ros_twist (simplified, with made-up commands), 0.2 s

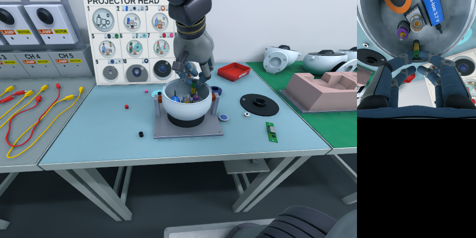R 717 103 865, 36 -20 -91, 50 87 0, 10, tips 18 -12 147, 18 14 147, -18 9 145, -18 -9 145. Base. Head -4 43. Camera 317 184 1071, 73 -5 -68, -7 -100 0

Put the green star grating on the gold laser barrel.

twist: {linear: {x: 0.000, y: 0.000, z: 0.000}, angular: {x: 0.00, y: 0.00, z: 0.00}}
gripper: {position: 0.007}
thumb: {thumb_x: 0.000, thumb_y: -0.011, thumb_z: 0.005}
index: {index_x: 0.000, index_y: 0.017, index_z: 0.006}
middle: {middle_x: 0.000, middle_y: 0.000, middle_z: 0.000}
ring: {ring_x: 0.000, ring_y: 0.000, ring_z: 0.000}
cmd_vel: {linear: {x: 0.000, y: 0.000}, angular: {z: 0.00}}
head: {pan: 0.00, tilt: 0.00}
